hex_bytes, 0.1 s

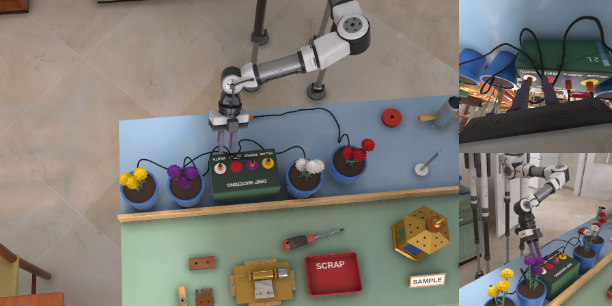R 6 1563 622, -7 79 -60, 94 25 22, 26. Camera 1702, 1 93 36, 100 -1 0

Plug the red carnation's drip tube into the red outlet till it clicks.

85287C7D47D38BC6A6C3A
